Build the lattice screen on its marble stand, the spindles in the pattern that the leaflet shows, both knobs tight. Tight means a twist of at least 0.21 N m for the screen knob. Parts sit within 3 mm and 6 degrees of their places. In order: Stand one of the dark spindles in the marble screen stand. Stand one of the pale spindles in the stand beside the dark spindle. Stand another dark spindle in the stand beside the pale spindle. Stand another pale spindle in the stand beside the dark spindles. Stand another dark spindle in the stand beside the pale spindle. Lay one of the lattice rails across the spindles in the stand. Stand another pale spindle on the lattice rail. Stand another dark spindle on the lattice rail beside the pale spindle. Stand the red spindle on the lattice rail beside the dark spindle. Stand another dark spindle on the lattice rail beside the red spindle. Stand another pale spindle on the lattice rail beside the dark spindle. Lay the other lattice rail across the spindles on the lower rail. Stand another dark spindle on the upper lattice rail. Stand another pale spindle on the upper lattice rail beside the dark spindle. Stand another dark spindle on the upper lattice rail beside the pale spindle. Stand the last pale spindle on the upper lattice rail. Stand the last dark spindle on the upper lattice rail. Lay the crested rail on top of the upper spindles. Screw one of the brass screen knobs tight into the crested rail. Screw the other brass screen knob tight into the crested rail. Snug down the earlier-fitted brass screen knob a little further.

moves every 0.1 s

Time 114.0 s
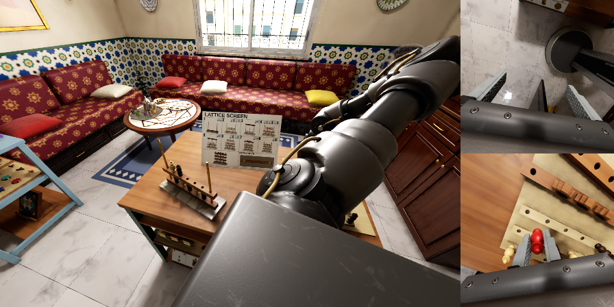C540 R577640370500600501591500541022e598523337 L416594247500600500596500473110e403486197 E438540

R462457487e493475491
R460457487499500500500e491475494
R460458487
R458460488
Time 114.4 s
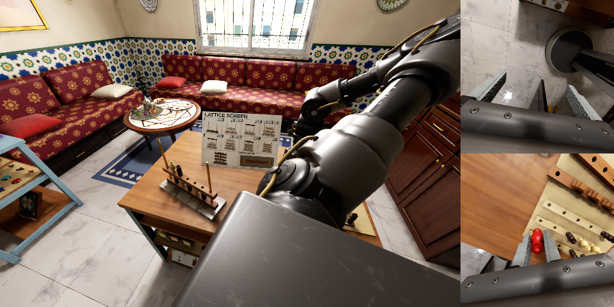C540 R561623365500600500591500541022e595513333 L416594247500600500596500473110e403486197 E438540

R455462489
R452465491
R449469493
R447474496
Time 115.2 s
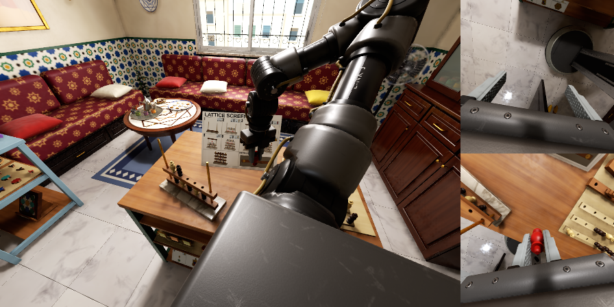C540 R519604363501600500591499541022e573503349 L416594247500600500596500473110e403486197 E438540

R440504510e448506536
R441506509e444502530
R441508508e441499524
R440510506
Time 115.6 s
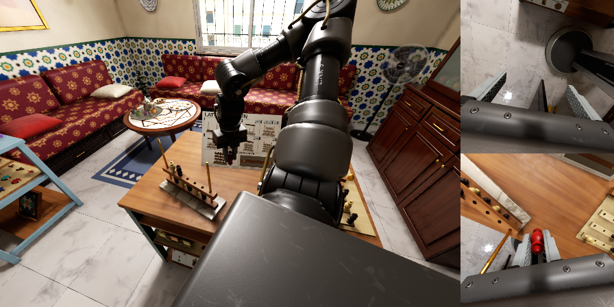C540 R496607366501600499591499541022e551504362 L416594247500600500596500473110e403486197 E438540

R441513505
R441515503
R442518502
R443519500
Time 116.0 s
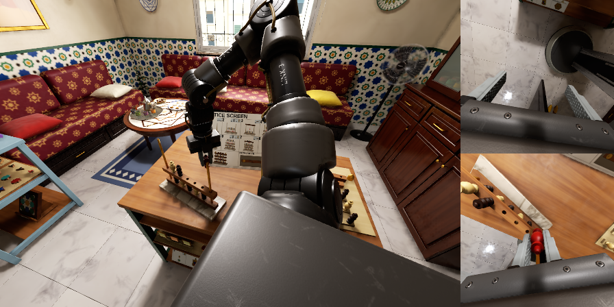C540 R473614367501600499591499541022e525505367 L416594247500600500596500473110e403486197 E438540

R446520499e444514503
R451520499e452520504
R462519500e464519503
R475516501
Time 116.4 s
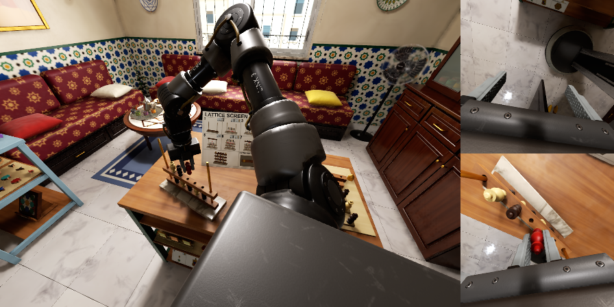C540 R457621367501600499591500541022e505511368 L416594247500600500596500473110e403486197 E438540

R487510501
R495503500
hold
hold
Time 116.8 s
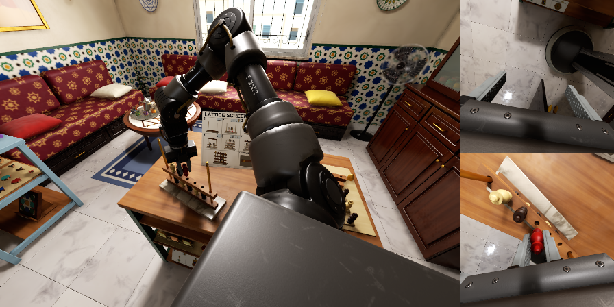C540 R453624367500600500591500541022e501513368 L416594247500600500596500473110e403486197 E438540

R500499500500499500500
hold
hold
R499507503
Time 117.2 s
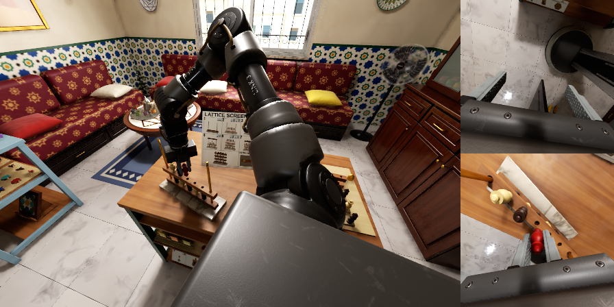C540 R453624367500600500591500542022e501513368 L416594247500600500596500473110e403486197 E438540

R498514506
R498517505
R499515503
R500512500
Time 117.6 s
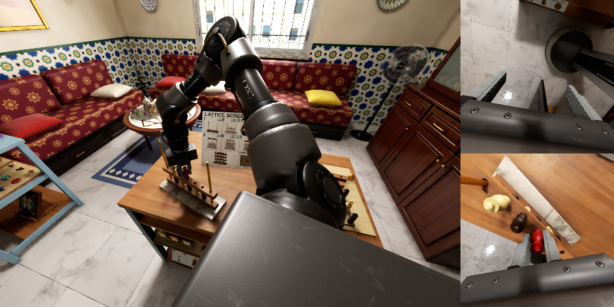C540 R453630369500600500591500542022e499517369 L416594247500600500596500473110e403486197 E438540

R501510500
R500506500
R500503500
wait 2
R500500500500500500514
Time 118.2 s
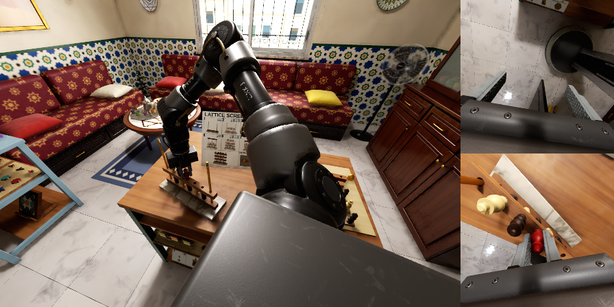C540 R453632369500600500591500542022e498519370 L416594247500600500596500473110e403486197 E438540

hold
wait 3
R500500499
hold
hold
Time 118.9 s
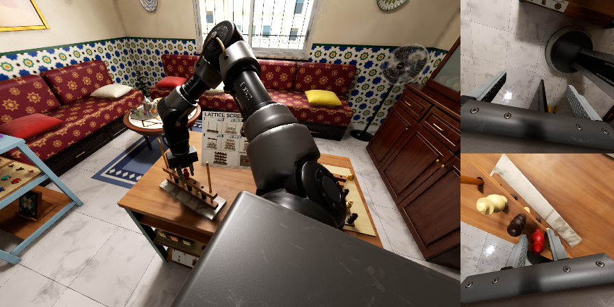C540 R453632369500600500591500542036e498519370 L416594247500600500596500473110e403486197 E438540

hold
R500489500
R501476500
R505461500
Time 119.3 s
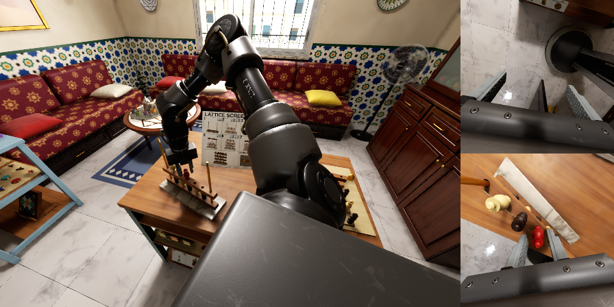C540 R453626369500600500591500542036e499516369 L416594247500600500596500473110e403486197 E438540

R512453499
R525453499498499499500
R537459499497498498500
R549472501497497498500
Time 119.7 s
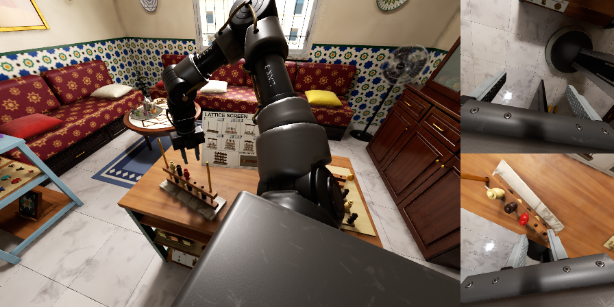C540 R464609369501600498590500543036e513505366 L416594247500600500596500473110e403486197 E438540

R556484503497497498500
R560495504
R560502504498498498500
R561507505498498498500
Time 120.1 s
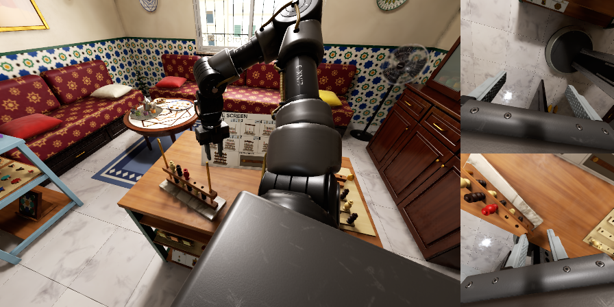C540 R487607370502600494589500546036e537506366 L416594247500600500596500473110e403486197 E438540

R560510505498498498503
R560512505498498499500
R559513506499498498500
R560514505499498498500
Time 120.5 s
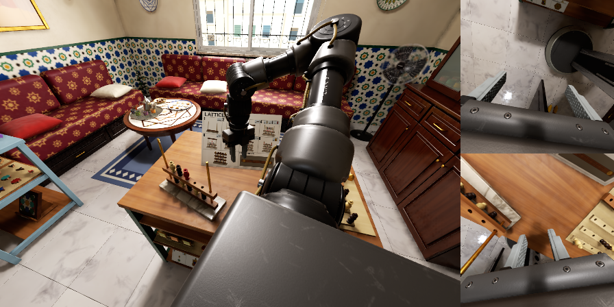C540 R507611371503600492588501548039e560515365 L416594247500600500596500473110e403486197 E438540

R560514504499498498500
R560514502499498498500
R560514501499499498500
R560514498499499498500
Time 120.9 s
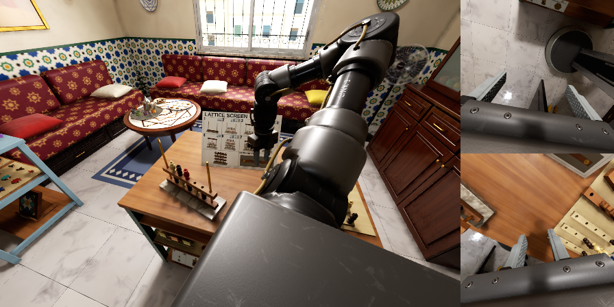C540 R531616372505599490586500550039e575515356 L416594247500600500596500473110e403486197 E438540

R559514494499499499503
R558513490499499499500
R558513487
R557513484
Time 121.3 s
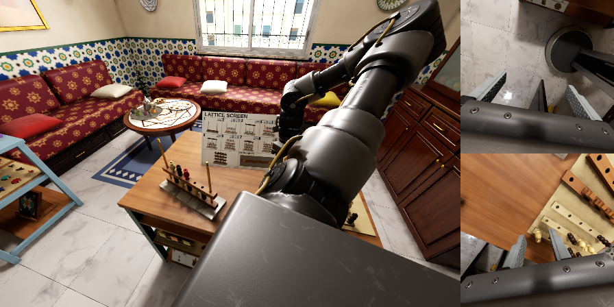C540 R557623368506599489586500551042e584511346 L416594247500600500596500473110e403486197 E438540

R556513481499499499500
R554513478
R553513475
R551512472
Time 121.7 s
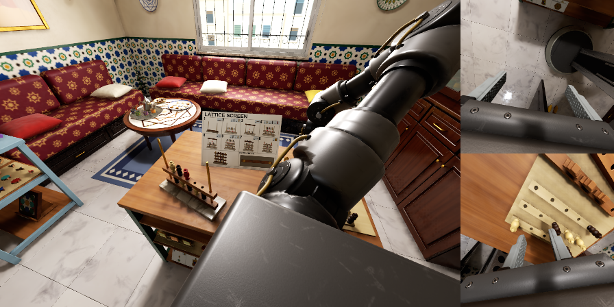C540 R579628359507599488585500552042e591509336 L416594247500600500596500473110e403486197 E438540

R550511469
R549512468
R549513467
R548514467
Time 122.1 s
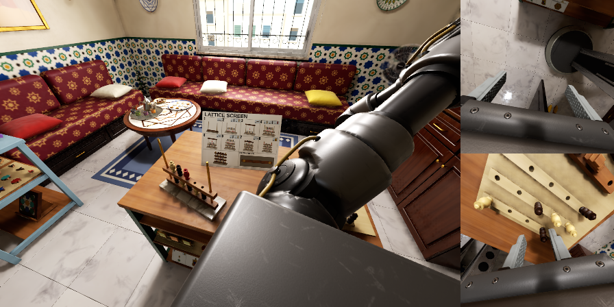C540 R596633348507599488585500552042e598510325 L416594247500600500596500473110e403486197 E438540

R547514468e512504481
R545515470e510506486
R542516472
R531517479
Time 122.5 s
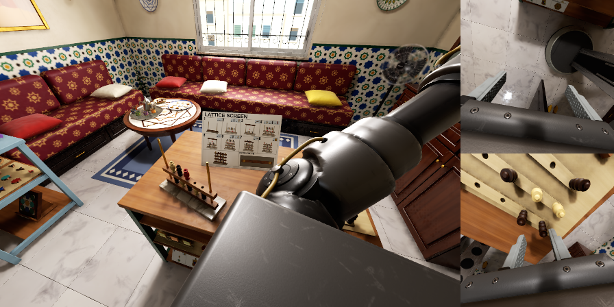C540 R614639335507599488585500552042e603513318 L416594247500600500596500473110e403486197 E438540

R520515486
R511509493
hold
R500500500
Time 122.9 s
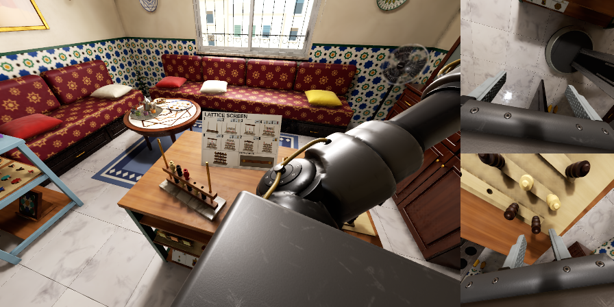C540 R619643331507599488585500552042e606516315 L416594247500600500596500473110e403486197 E438540

hold
hold
R499508499
R499517499
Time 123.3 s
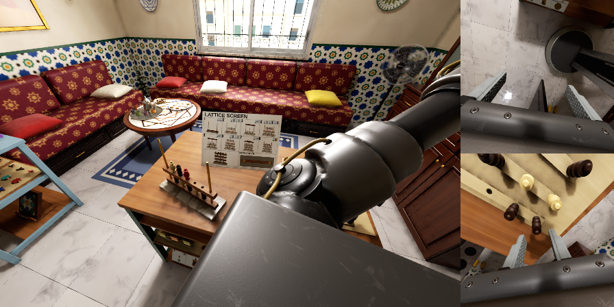C540 R619645331507599488585500552042e606517316 L416594247500600500596500473110e403486197 E438540

R499525500
R500528500
R500525500
R500519500
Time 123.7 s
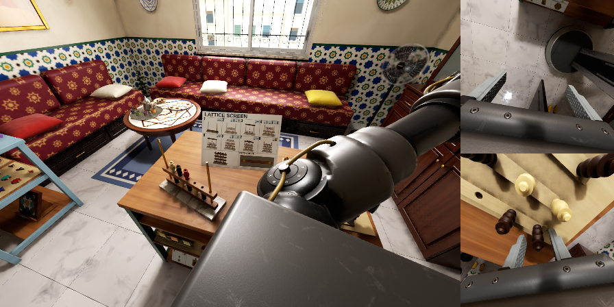C540 R619655331507599488585500552042e609526318 L416594247500600500596500473110e402486197 E438540

R501510500
hold
hold
R499499500500500500460
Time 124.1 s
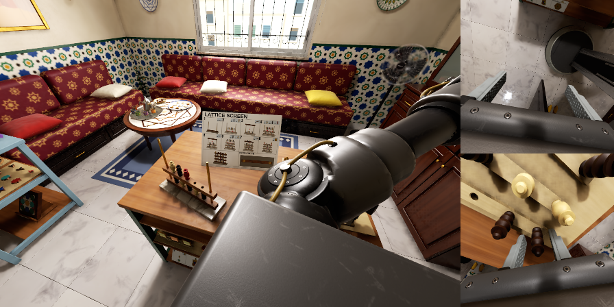C540 R619657331507599488585500552042e610529319 L416594247500600500596500473110e403486197 E438540

R500499500500500500460
R500500500500500500460
hold
hold
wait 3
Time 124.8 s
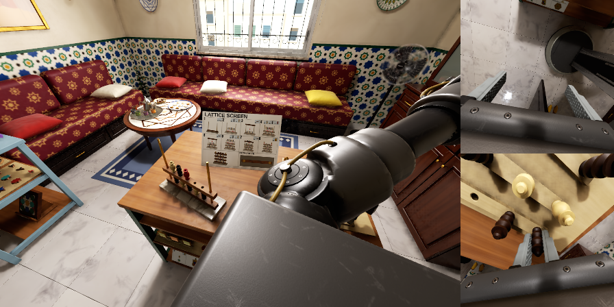C540 R619657331507599488585500552019e609528319 L416594247500600500596500473110e403486197 E438540

R500490500
R499479500
R496468500e493472491
R491462502
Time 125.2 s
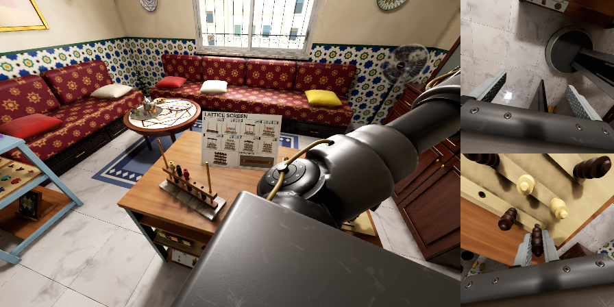C540 R618650331507599488585500552019e608522318 L416594247500600500596500473110e403486197 E438540

R481457506e480459501
R469458510e470456514
R460463513e462457524
R454468515e464464522
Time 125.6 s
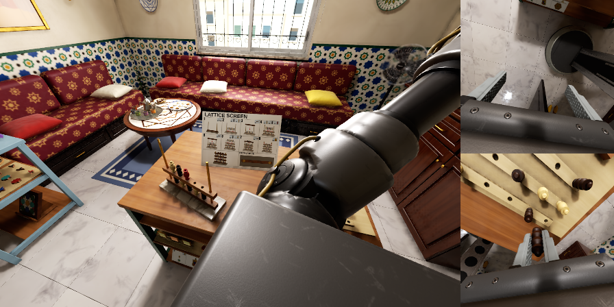C540 R608633335508599488585500552019e597505322 L416594247500600500596500473110e403486197 E438540

R450473516e469472517
R450477516e474478512
R449480516e474482513
R448482516
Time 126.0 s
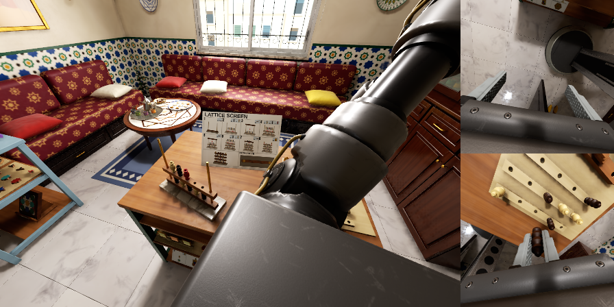C540 R588623342508599488585500552019e585495328 L416594247500600500596500473110e403486197 E438540

R446484517
R446485517e479491514
R447486518e480494514
R446487518
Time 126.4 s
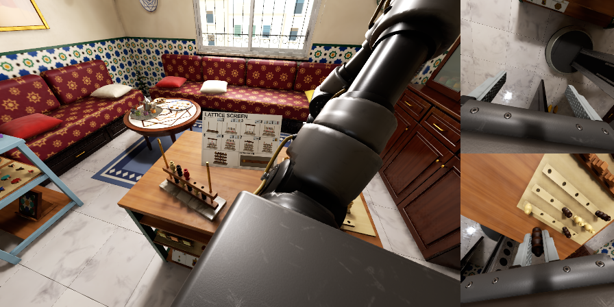C540 R569618348508599488585500552019e576491334 L416594247500600500596500473110e403486197 E438540

R446489517
R445490518
R444490519
R445491518e481506521
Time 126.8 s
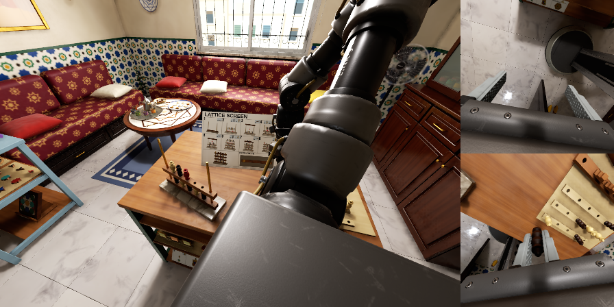C540 R545613356508599488585500552019e564490342 L416594247500600500596500473110e403486197 E438540

R445492518e482509522
R445493519e475507522
R445494518e465504521
R443494517e462503519
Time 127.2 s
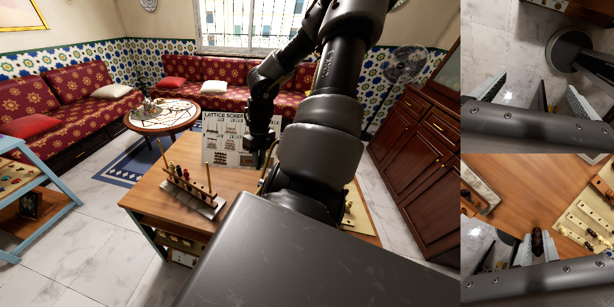C540 R523610364508599488585500552019e553492351 L416594247500600500596500473110e402486197 E438540

R443495516e464507519
R443496516
R444497514e464512518
R443499512e463513517
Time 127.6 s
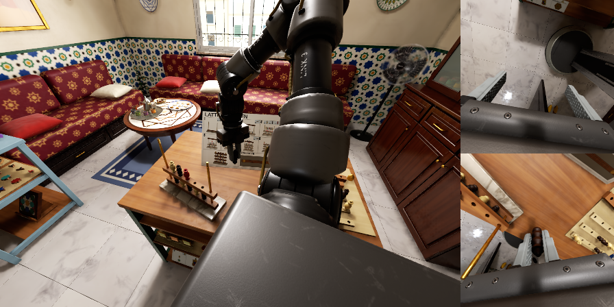C540 R501608370508599488585500552019e538495359 L416594247500600500596500473110e403486197 E438540

R443502508e459512514
R443505503e458515513
R445510494e458517511
R449517486e461522512
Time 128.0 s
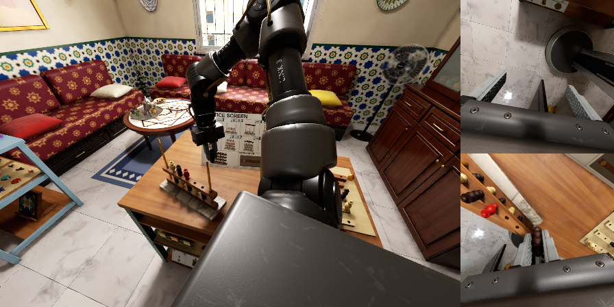C540 R478610371508599488585500552019e521501364 L416594247500600500596500473110e403486197 E438540

R456523480e462523511
R465526478e469526511
R476525482e476523509
R486521488
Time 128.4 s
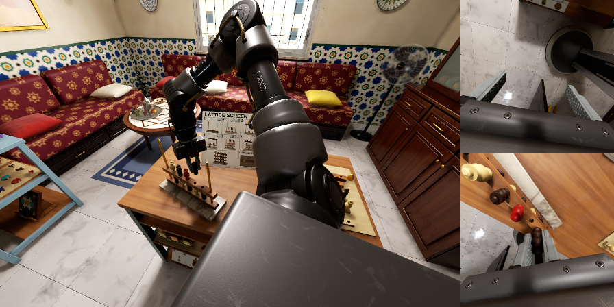C540 R463620364508599488585500552019e507511368 L416594247500600500596500473110e403486197 E438540

R494512495
R498505498
hold
hold
hold
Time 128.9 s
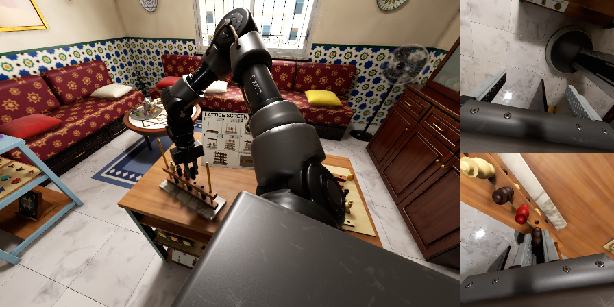C540 R462624362507599488585500552019e505513369 L416594247500600500596500473110e403486197 E438540

R500507501
R500514501
R500517501
R500515500
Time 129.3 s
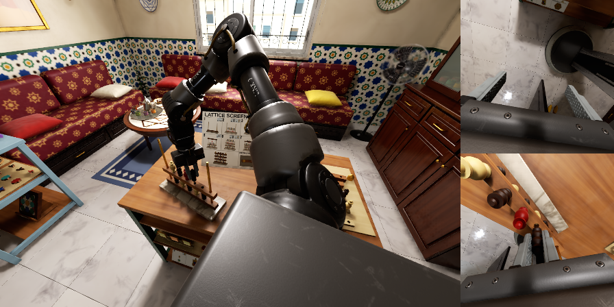C540 R462627363507599488585500552019e503516370 L416594247500600500596500473110e403486197 E438540

R500512500
R500510500
R500506499
hold
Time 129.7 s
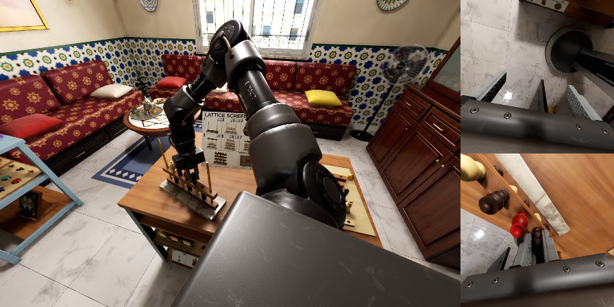C540 R462632363507599488585500552019e501518371 L416594247500600500596500473110e403486197 E438540

hold
hold
R500500500500500500517
hold
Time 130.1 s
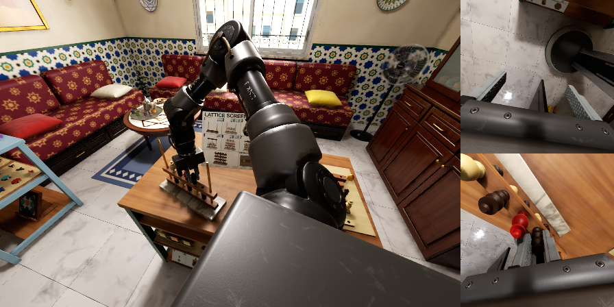C540 R461632363507599488585500552029e501518371 L416594247500600500596500473110e403486197 E438540

hold
hold
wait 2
R500489500
R501477500
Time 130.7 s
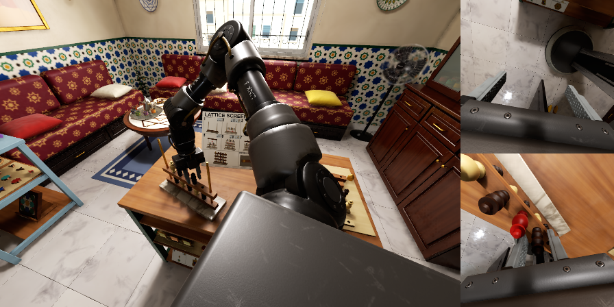C540 R462632363507599488585500552036e502518370 L416594247500600500596500473110e403486197 E438540

R504464501499499500500
R509457502499498499500
R520456507497497497500
R533462510495495496500
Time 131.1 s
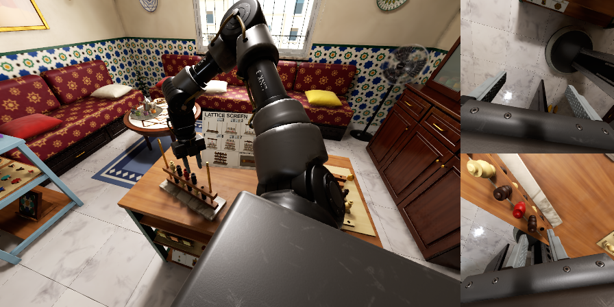C540 R465615364509599486584500554036e510508367 L416594247500600500596500473110e403486197 E438540

R546474509494495496500
R554483505494496496503
R557491500496497497500
R558495496497497497504
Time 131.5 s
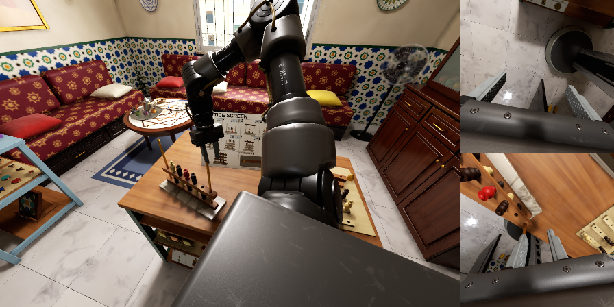C540 R485607366514597480581501559037e527504366 L416594247500600500596500473110e403486197 E438540

R557500492
R557504491499498498500
R556509489499499498500
R555513489499499498500
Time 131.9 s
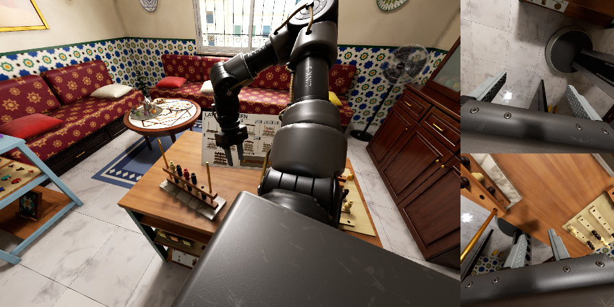C540 R507608363516596478580501561040e548508365 L416594247500600500596500473110e403486197 E438540

R554518488499499498500
R553522487499498498500
R551525485498498498500
R549526485
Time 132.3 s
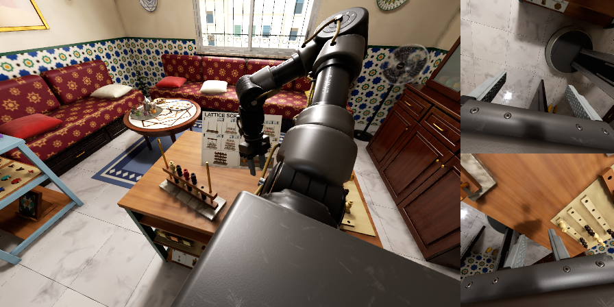C540 R528617357518595476578501562040e564513362 L416594247500600500596500473110e402486197 E438540

R547527486499499499500
R547529486499499498500
R547530485499499498500
R545531485499499498500
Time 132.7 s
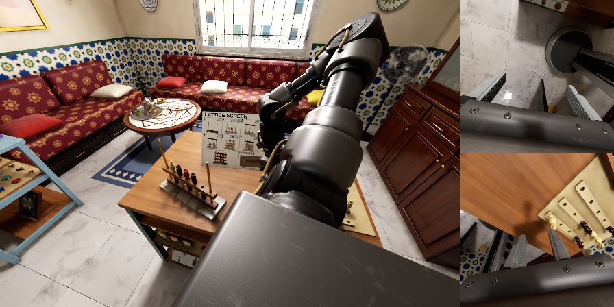C540 R547628352520595475577500563040e572516359 L416594247500600500596500473110e403486197 E438540

R541530487499498499500
R537530488
R528525492
R518520494500500499500
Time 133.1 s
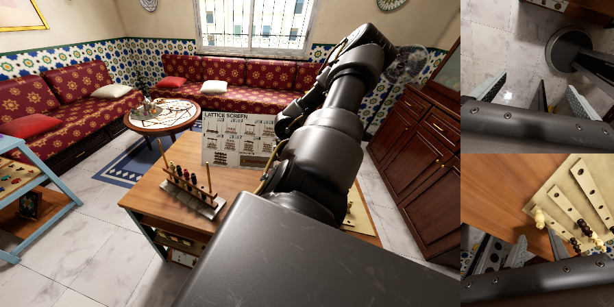C540 R561640347521594474576501565040e575520359 L416594247500600500596500473110e402486197 E438540

R509511497
hold
R501500500
hold
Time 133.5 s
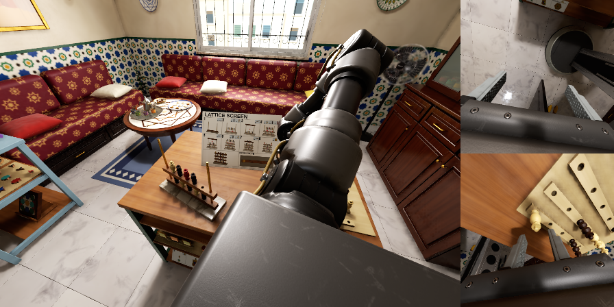C540 R564643346522594474576500565040e575522359 L416594247500600500596500473110e403486197 E438540

hold
R499508500
R499517501
R499525501
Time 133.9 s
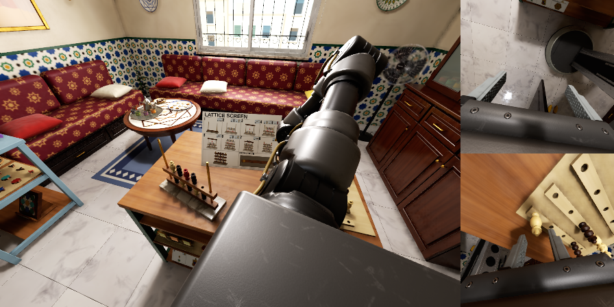C540 R564647346522594474576500565040e575525361 L416594247500600500596500473110e403486197 E438540

R499528501
R499525500
R500519500
R500510500
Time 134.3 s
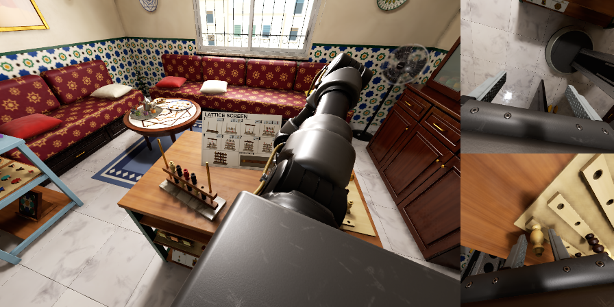C540 R563657346522594474576500565040e573534365 L416594247500600500596500473110e403486197 E438540

hold
hold
R500500499500500500460
hold
hold
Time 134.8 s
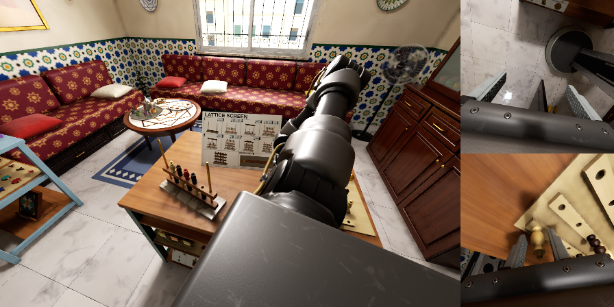C540 R563657346522594474576500565040e573535365 L416594247500600500596500473110e403486197 E438540

hold
R500499500
hold
hold
hold
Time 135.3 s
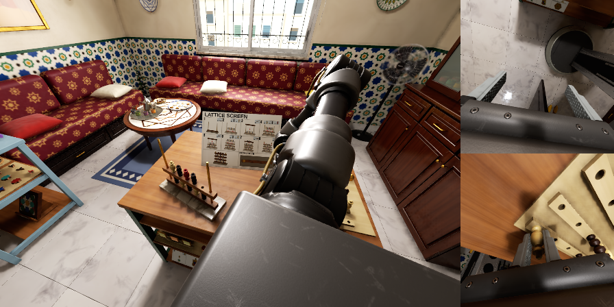C540 R563657346522594474576500565022e573535365 L416594247500600500596500473110e403486197 E438540

R500490500
R499480500
R491472502
R480469505
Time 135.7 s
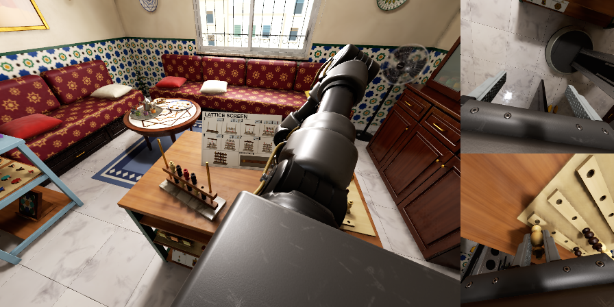C540 R561649347522594474576500565022e574529363 L416594247500600500596500473110e402486197 E438540

R469467509
R462466511
R457465513
R456466512
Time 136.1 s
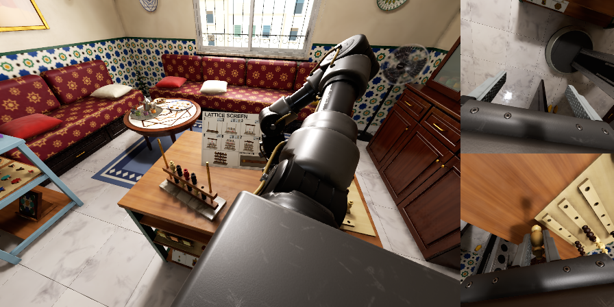C540 R546635351522594474576500565022e572525362 L416594247500600500596500473110e403486197 E438540

R454467513
R454470513e480503512
R452473515e467493514
R449477516e456482514
